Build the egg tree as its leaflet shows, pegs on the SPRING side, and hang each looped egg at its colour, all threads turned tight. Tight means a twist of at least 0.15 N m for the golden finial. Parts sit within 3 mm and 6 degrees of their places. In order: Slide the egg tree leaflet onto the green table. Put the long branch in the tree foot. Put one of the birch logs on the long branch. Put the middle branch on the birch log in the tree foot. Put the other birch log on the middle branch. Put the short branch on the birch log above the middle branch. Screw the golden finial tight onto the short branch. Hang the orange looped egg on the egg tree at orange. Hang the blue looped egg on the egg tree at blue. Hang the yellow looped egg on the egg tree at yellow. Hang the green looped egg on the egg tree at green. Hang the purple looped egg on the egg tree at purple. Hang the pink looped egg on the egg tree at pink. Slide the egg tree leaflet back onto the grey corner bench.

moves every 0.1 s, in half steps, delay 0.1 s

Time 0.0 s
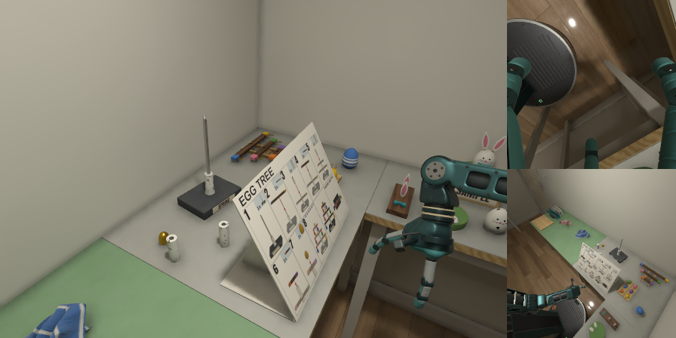C531 R591645375492599510511491599148t500416653i573542653m427542653e634562337

hold
R499496499503488503500t500506500i495497500m505497500
R496488499510472507500t500512500i490494500m510494500
R491480497516454509500i490494500m510494500
R487474496519442512500t500509500i491495500m509495500
R486468495520436513500t500506500i491495500m509495500
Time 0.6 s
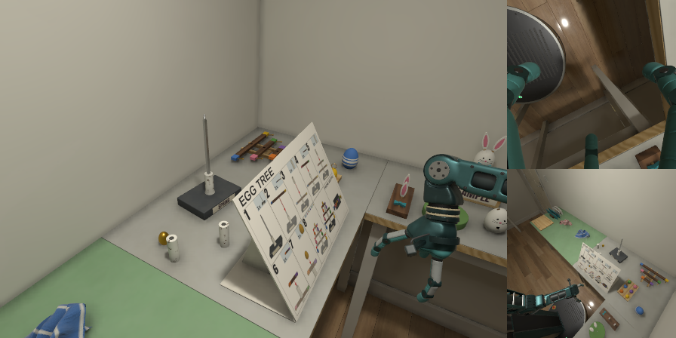C531 R589642375483597515487483598128t500427653i563536653m437536653e635562335

R483464495520434516500t500505500i491495500m509495500
R480458495519432515500t500505500i491495500m509495500
R479456494519432512500t500507500i491495500m509495500
R476452491519434512500t500508500i490495500m510495500
R473450491519434512500t500508500i490494500m510494500
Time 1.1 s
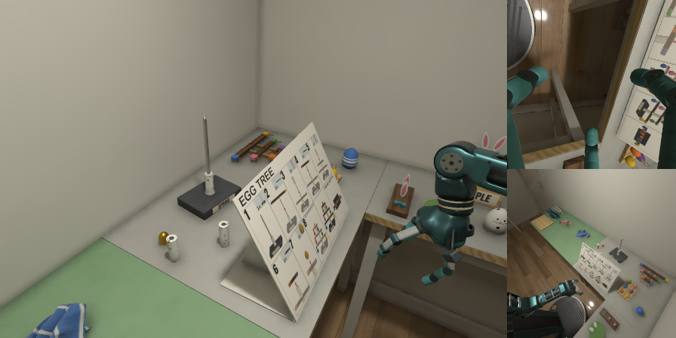C531 R584631373461591515437462568103t500437653i550529653m450529653e640562330

R474446492519434512500t500508500i490494500m510494500
R473444491519432512500t500508500i490494500m510494500
R470442491519432512500t500508500i496497500m504497500
R470440491519432512500t500508500i496498500m504498500
R467436491520432511500t500511500
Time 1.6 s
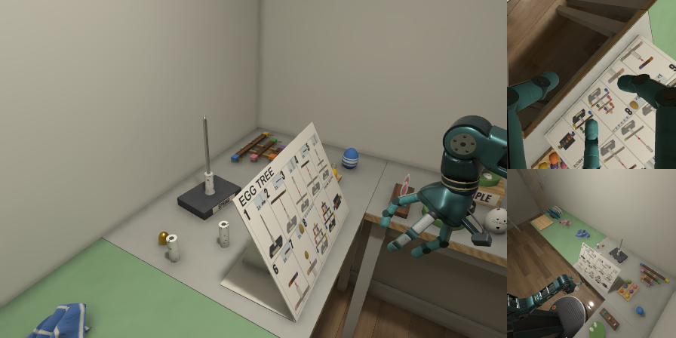C531 R575614370445584498417445506075t500450653i538522653m462522653e642562329

R467436491520434511500t500502499i494497499m506497499
R464434491519434512500t500507499i488493497m512493497
R464434491519434512500t500503500i499500500m501500500
R464434491522432512500t500508499i496497499m504497499
R463434490520432513500t500501500i506504501m494504501
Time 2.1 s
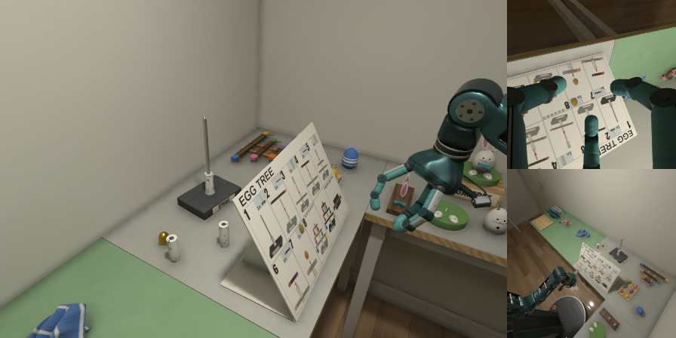C531 R566596368444580479437442448059t500459652i532518652m468518652e637562334

R463434490520432513500
R463434490520434513500
R464436491522434515500
R464438491522434515500
R466438490522434515500
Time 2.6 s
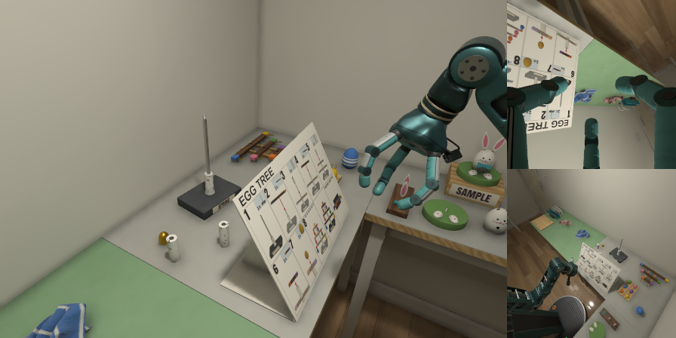C531 R557580365452579463483450415065t500459652i535520652m465520652e629562340

R467438491523436516500
R469442493525436515500
R469442493525436515500
R473448491522442515500
R480460495516454512500
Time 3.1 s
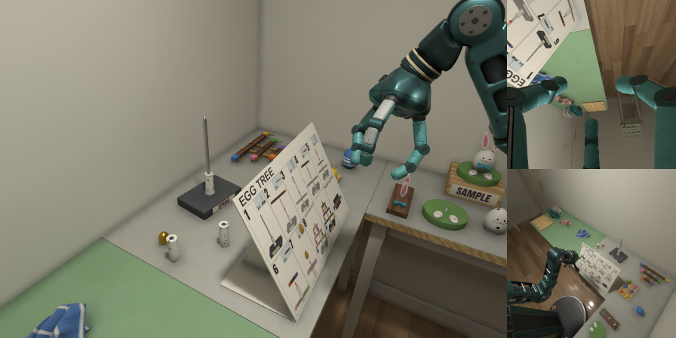C531 R548563362466583456547474415066t500459652i536521652m464521652e614559349

R489476498512470508500
R496490499
hold
hold
hold
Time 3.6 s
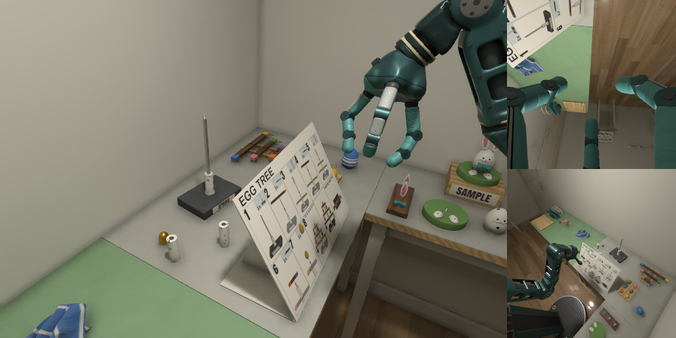C531 R547560362469584456558480421066t500459652i536521652m464521652e611558350

B504500500
B513500500
B527500500
B539500500
B550500501
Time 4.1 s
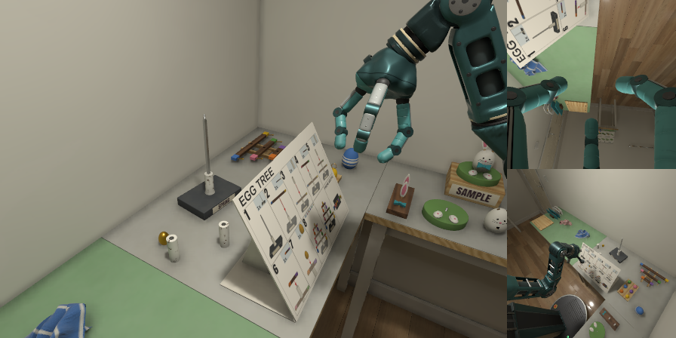C531 R542559365469584456558481421066t500459652i536521652m464521652e607558354

B557500501
B562500501
B564500500
B562500500
B557500500
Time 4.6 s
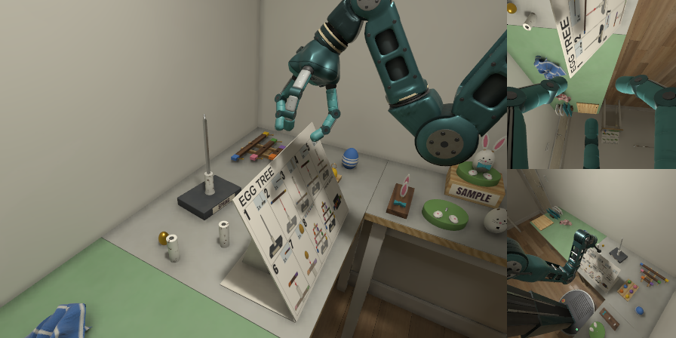C531 R516560387469584456558480421066t500459652i536521652m464521652e583558373

B550500501
B540500501
B528500500
B514500500
hold
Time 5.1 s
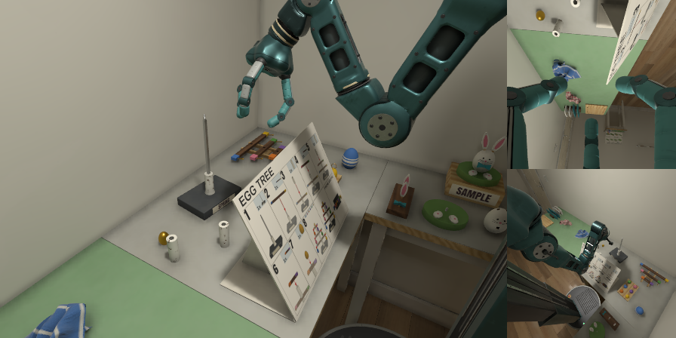C531 R498560402470584455558479421066t500459652i536521652m464521652e564558390

hold
hold
hold
hold
hold
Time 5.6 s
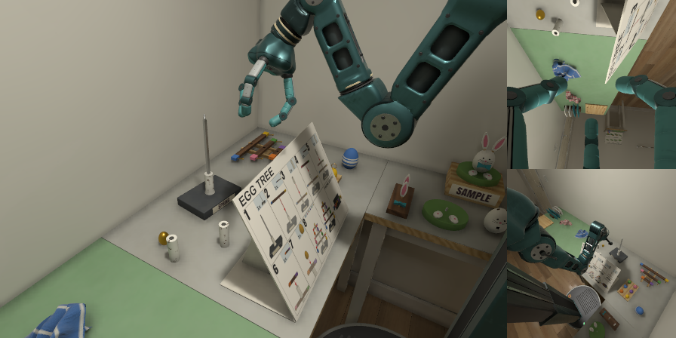C531 R500560400469584456558480421066t500459652i536521652m464521652e564558389

hold
hold
hold
R501502499501498499500
R503520503501486490500
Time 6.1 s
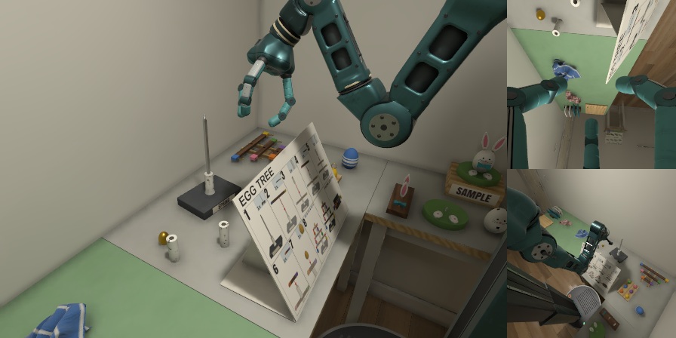C531 R500560400469584456558480421066t500459652i536521652m464521652e564558390

R507538507504470481500
R513554509506454473500
R519562509507446466500
R517556508506450470500
R511542505505462477500
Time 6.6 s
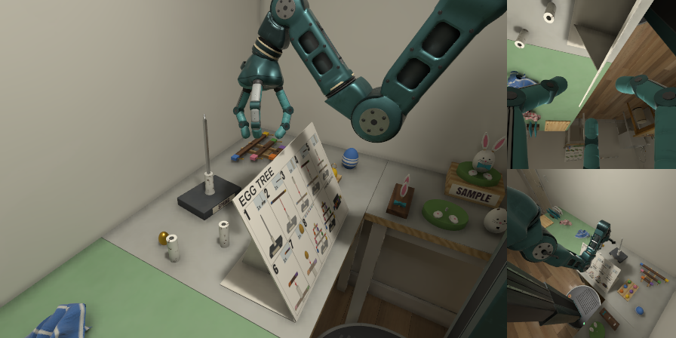C531 R504572402506589455577467445066t500459652i536521652m464521652e560556392

R506522503502480489500
hold
R503500500
hold
hold
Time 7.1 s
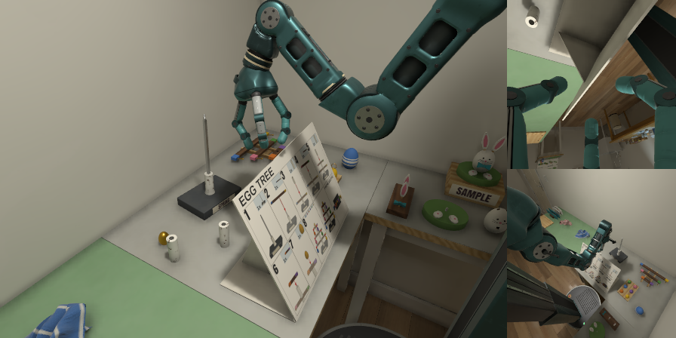C531 R506576403518589458581462455066t500459652i536521652m464521652e557555392

hold
R504516496
R510532493
R514542488
R514546485
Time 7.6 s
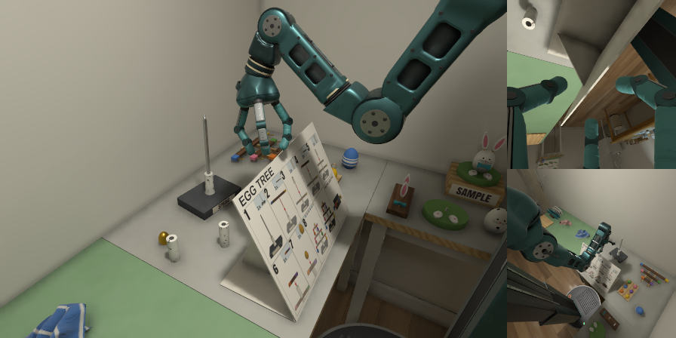C531 R507581402518589458581462454066t500459652i536521652m464521652e560556391

R511542483
R507536484
R505530486
R505526489
R504514493
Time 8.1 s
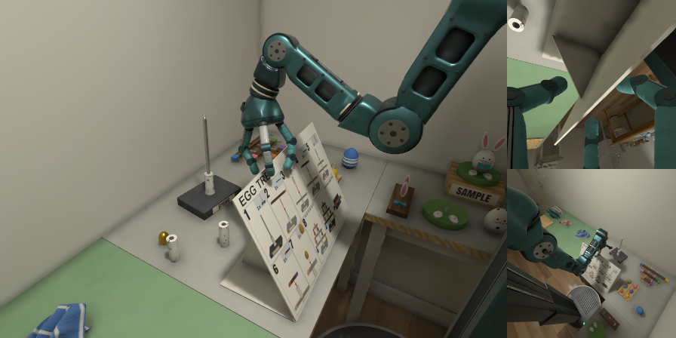C531 R509591398518589458581462454066t500459652i536521652m464521652e566559386

hold
R500500500
R500500500501500499500
hold
hold
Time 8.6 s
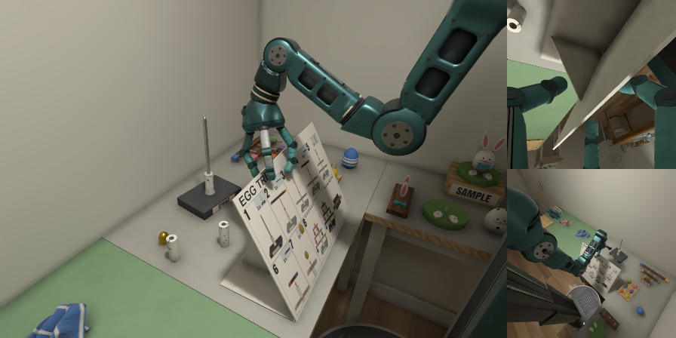C531 R510592397518589458580462454066t500459652i536521652m464521652e568559385

Rt500507501i495497501m505497501
Rt500504502i497498501m503498501
Rt500506501i497498501m503498501
Rt500506501i496498501m504498501
Rt500506501i496498501m504498501
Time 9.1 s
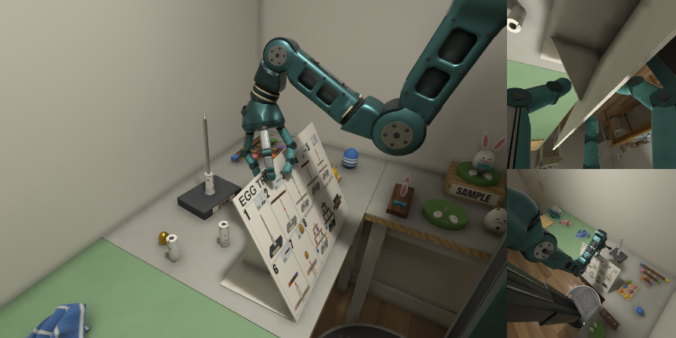C531 R510592397518589458580462454057t500464654i532519653m468519653e568559385

Rt500506501i495497500m505497500
Rt500506501i494497500m506497500
Rt500507500i494497499m506497499
Rt500508499i494497499m506497499
Rt500509498i494497499m506497499
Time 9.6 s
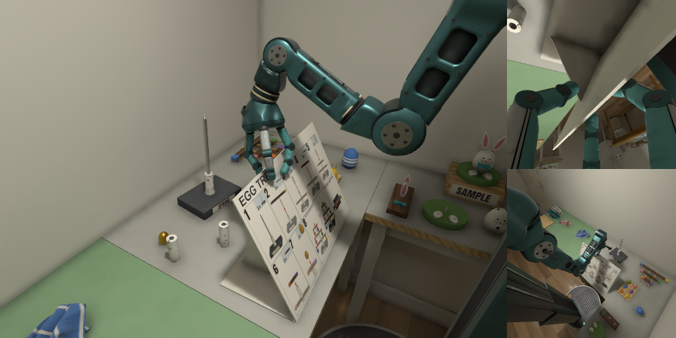C531 R510592397518589458580462454037t500476655i524514653m476514653e568559385

Rt500509498i494497499m506497499
Rt500509498i495497499
R499500499t500508498i495497499
R491500489t500508498i495497499
R485500478t500508498i495497499
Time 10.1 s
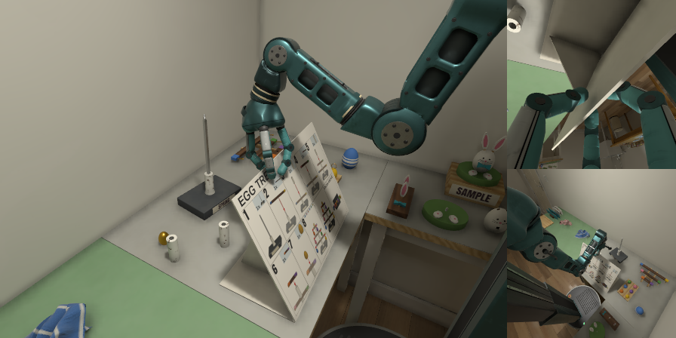C531 R509592396518589458580462454020t500489651i519511653m481511652e567559385

R481500468t500508497
R479500464t500508497
R478500463t500508497i499499499
R478500465t500507498i501500500
R482498469i502501500
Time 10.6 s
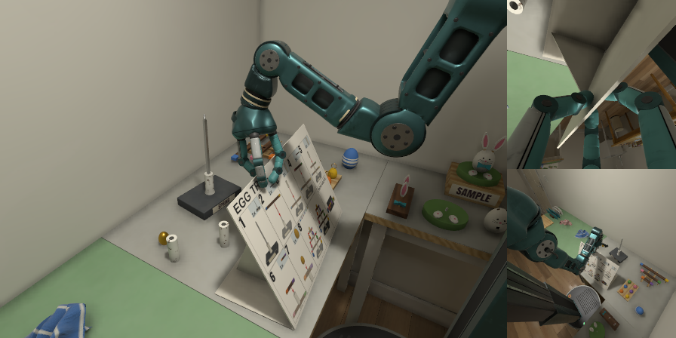C531 R504592388518589459580462454015t500494651i517510652m481511652e566559383

R485498475i502501500
R491500483i503502500m501499500
R497500494m502499500
hold
Ri498499500
Rm502499498
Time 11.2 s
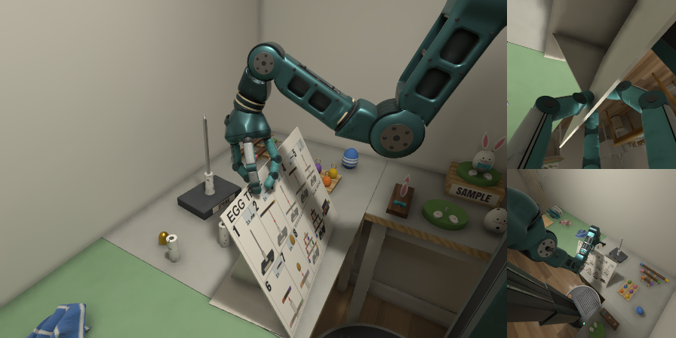C531 R502592384518589458581462454018t500495651i521512652m480511653e564559382

Rm503498498
R497500492m504498497
R489498479500502500500i498499500
R483498468500504500500i497498499m505497498
R479500458500506500500m505497499
R477500454i497498499
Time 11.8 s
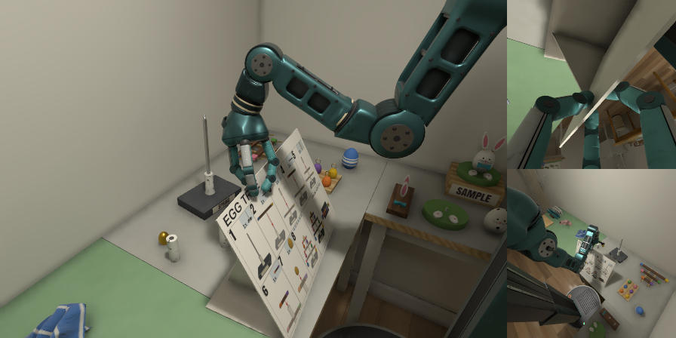C531 R500592380518589458580462453016t500495651i519511653m481511652e563559381

R477500454500504500500m505497500
R476500456500506500500
R474500454499506501500
R477500457501506501500
R482500464
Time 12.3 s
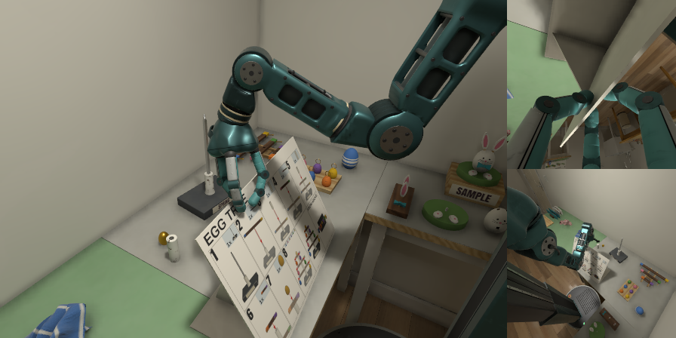C531 R494592368516589457578462450015t500494652i517510652m482511653e560558378

R488500475500504500500
hold
hold
hold
R490502482
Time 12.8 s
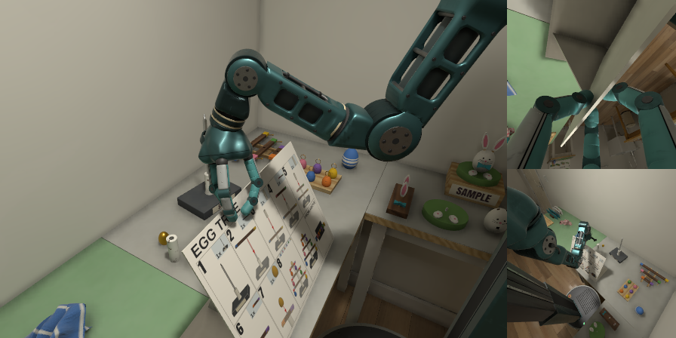C531 R491592363514589457577463448015t500494652i517510652m482511653e558557376

R479500464
R470500447
R466502440500502500500
R463502438
R464500439500502500500
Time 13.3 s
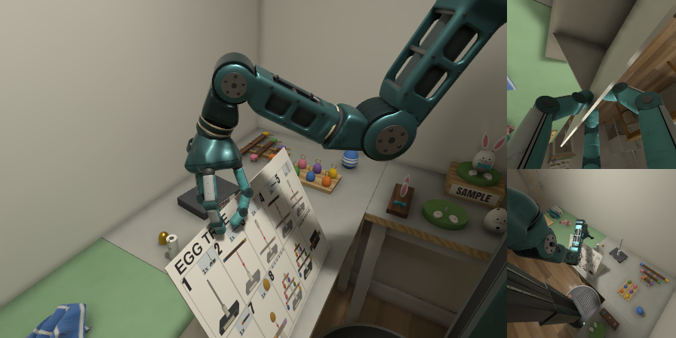C531 R484592351514589457577462448014t500494652i517510652m482511653e551554371

R464500439500504500500
R466500440
R464502439
R464502439501502501500
R464500439
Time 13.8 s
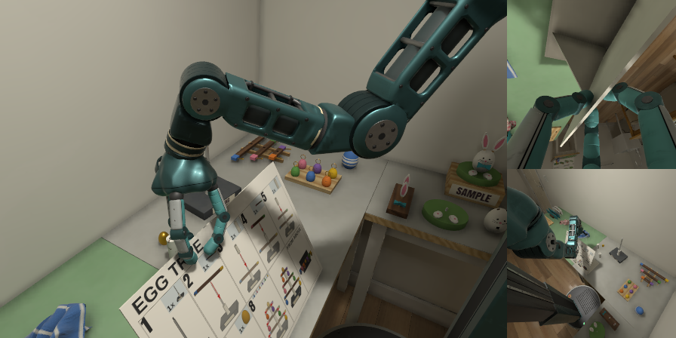C531 R476592337514589457576462447014t500494652i517510652m482510653e544550366

R464500439500502500500
R463502440
R463502440500504500500
R466500440
R466500440
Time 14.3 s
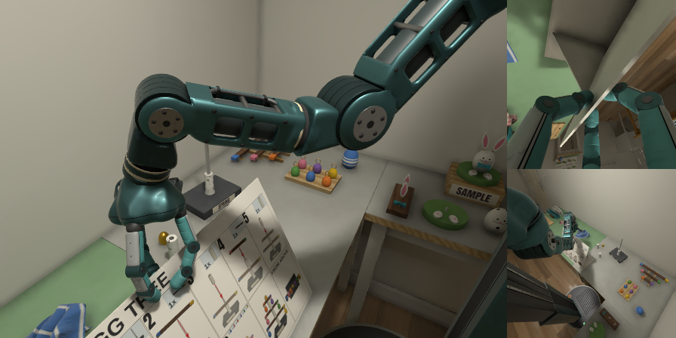C531 R465592319513589456574462445014t500494652i517510652m482510653e532539355

R470500447
R476500458
R487500479
hold
R500500500
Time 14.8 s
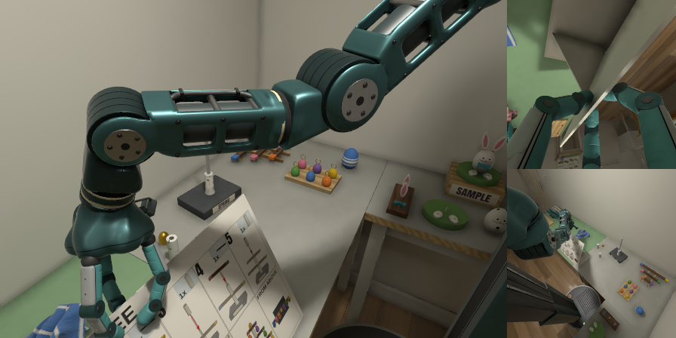C531 R460592309513589457574462445014t500494652i517510652m482510653e526531349

R500502500500502500500
hold
hold
Rt500494499i504503499m495503499
Rm496502499
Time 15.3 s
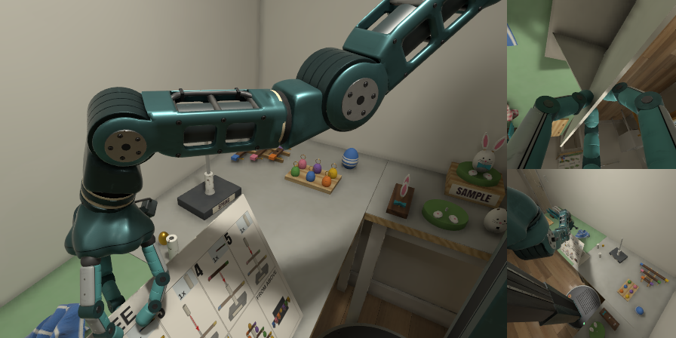C531 R460592309513589456574462445014t500494652i517510652m482510653e526531349

Rm496503499
Rt500493501i506503500m495503500
Rt500497501i507504501m493504501
Rm495503501
Rt500500501
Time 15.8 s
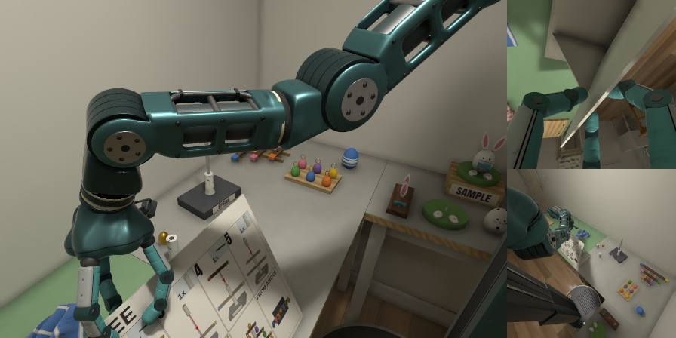C531 R459592309513589456574462444033t500485652i526515652m474515653e526531349

Rt500499501
hold
Rm500500499
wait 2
R492482506t500487500i498499500m502499500
R481462512t500482500i502501500m498501500
R474446516
R472442524
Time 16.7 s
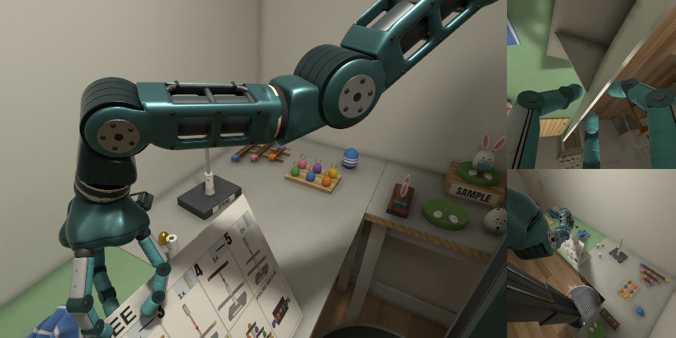C531 R457587310513589456574462444044t500471653i527516652m473516652e523528350

R478446550503502500500
R484456578506504497500
R495470599507506496500
R502474609507508496500
R511480611507508496500
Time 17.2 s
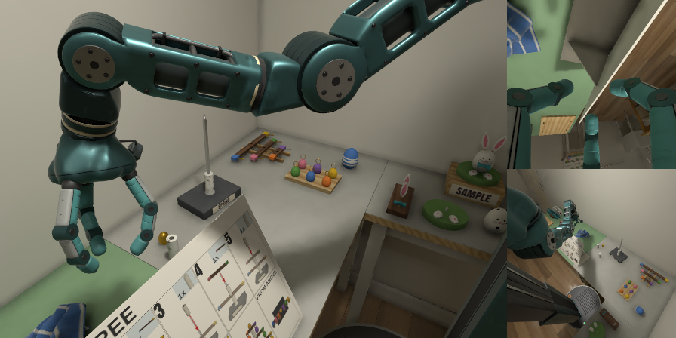C531 R452576325513590459572463441050t500467653i529517652m471517652e521527356

R514482611507508496500
R516482608507508496500
R519482608508508497500
R522480608507508498500
R522482608507508498500
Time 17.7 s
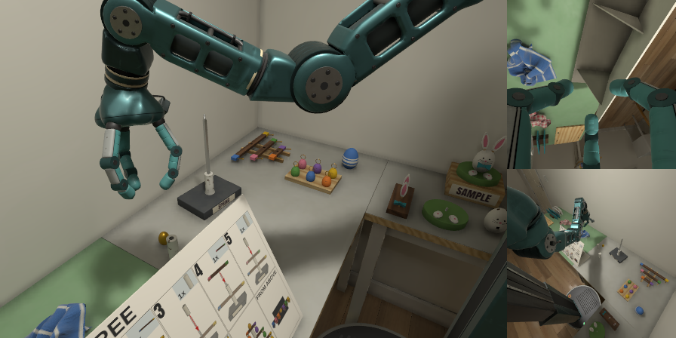C531 R456570355512592464566465433050t500467653i529517652m471517652e523533370

R523480607508510497500
R525480608510510498500
R525480608510510501500
R525480605510512501500
R523478607510512501500
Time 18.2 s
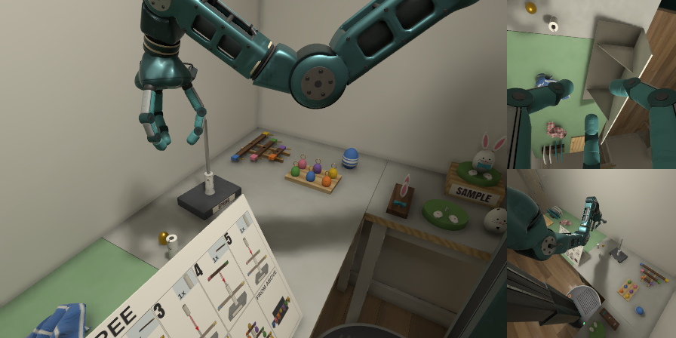C531 R463565388509595470558471424050t500467653i529517652m471517652e526536385

R522478608511512500500
R520476607513512501500
R522476605511512502500
R520478607511514502500
R520476607514516502500
